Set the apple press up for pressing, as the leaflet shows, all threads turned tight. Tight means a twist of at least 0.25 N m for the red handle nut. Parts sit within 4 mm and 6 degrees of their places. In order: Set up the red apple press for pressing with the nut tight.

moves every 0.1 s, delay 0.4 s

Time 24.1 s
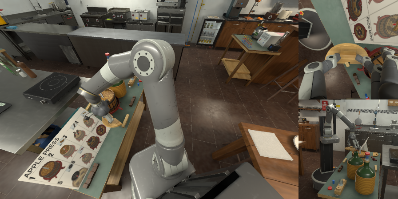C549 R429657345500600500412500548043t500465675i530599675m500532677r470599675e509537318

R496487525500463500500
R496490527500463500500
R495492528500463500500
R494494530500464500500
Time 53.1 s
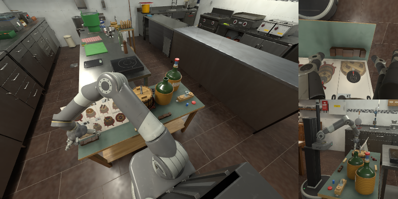C549 R386695321500600500409500459146t500414676i530625657m500584678r470623659e467572333

R499514501
R500517500
R500515500
R500511500t500505500m500495500r500502498
Rt500512500m500488500
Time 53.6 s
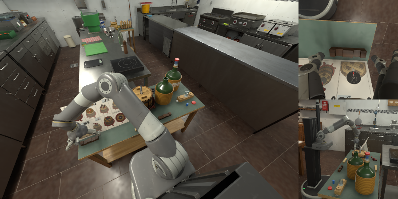C549 R385697321500600500409500459146t500414676i530625657m500584678r470623659e466574333

R501502500t500507502i500498502m500489503r500501499
Rt500499500i500500501m500498500r500502498
Rt500498500m500496500
R500499500t500511502i500497502m500478501r500500499
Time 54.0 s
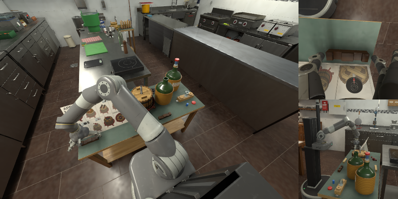C549 R385703321500600500409500459140t500417676i530625657m500580678r470622659e464577334

Rt500525503i500494505m500460499r500497503
Rt500531502i500492507m500454497r500494505
Rt500528503i500493505m500458498r500493505
Rt500527502i500494504m500460498r500493505
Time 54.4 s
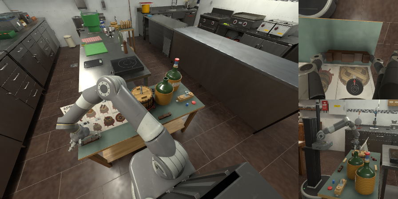C549 R385704321500600500409500459130t500420677i530625657m500573679r470621660e464577334

Rt500524502i500495504m500464499r500494504
Rt500521502i500493505m500468500r500493504
R500499500t500518502m500472500r500493504
R500495500t500516502i500498501m500475501r500493504
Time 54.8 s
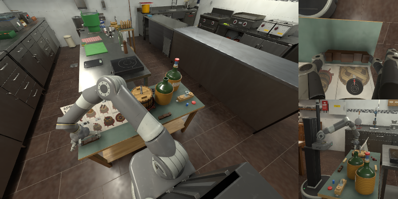C549 R385703321500600500409500459123t500422677i530612667m500569679r470613667e465576334

R501489500t500514502i500501499m500478501r500493504
R505479502t500513502m500480501r500494503
R510470506500502500500t500512502i500498501m500481501
R519462512500504500500t500511502i500496502m500481501r500497501
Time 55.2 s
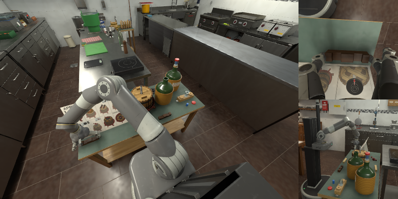C549 R385703321500600500409500459124t500422676i530606672m500570679r470605671e465576333

R528458515499507500500t500517502m500474500r500497501
R534457519499511500500t500525503i500497501m500462499e541467501
R537457522500514499500t500529503i500497502m500458498e542468497
R538459524500516499500i500496502m500457497r500499500
